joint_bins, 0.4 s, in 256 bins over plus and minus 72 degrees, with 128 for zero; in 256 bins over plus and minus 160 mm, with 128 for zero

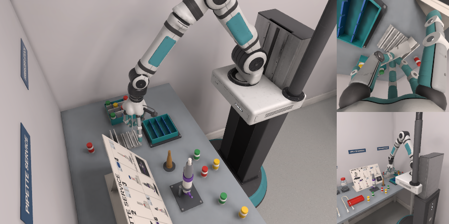R joints 6 29 114 0 26 11, 593 -52 125, 20 -2 -98, 94 -28 20, 1, tips 0 -7 146, 98 -32 141, 6 7 147, -6 7 148, -99 -32 140. Torso joints 712. Base. Camera 730 696 947, -27 -65 -71, -92 39 0

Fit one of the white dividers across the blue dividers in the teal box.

132 116 153 128 99 171 0 128 128 128 125 129 129 127 128 128 128 128 128 133 129 131 128 128 128 128
